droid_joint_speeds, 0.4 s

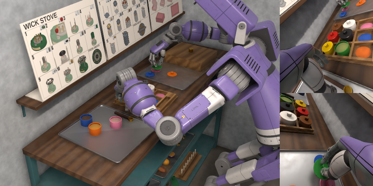R joints 97 55 -62 87 87 -61 -20, 598 -242 70, 0 0 -100, 71 71 0, 7, tips 15 36 124, 24 58 126, 6 59 125, -10 40 61. L joints 70 47 -25 103 71 -80 -16, 542 218 73, 1 -1 -100, -68 73 -1, 63, tips 15 -8 125, 24 -86 125, 6 -86 125, -10 -40 65. Torso joints 350. Base. Camera -151 1377 924, 40 -76 -51, -88 -47 1

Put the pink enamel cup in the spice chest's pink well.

[0.13, -0.29, -0.18, 0.39, -0.43, -0.02, 0.79, 1.00, -0.002, 0.001, 0.000, 0.000, 0.000, 0.000, 0.000, 0.000, 0.000, 0.000, 0.003, -0.004, -0.15, 0.24, 0.21, -0.28, 0.29, 0.06, -0.47, 0.34, 0.000, 0.000, 0.000, 0.000, 0.000, 0.000, 0.000, 0.000, 0.000, 0.000, 0.000, 0.000, 0.001, 0.000, 0.000, 0.000]
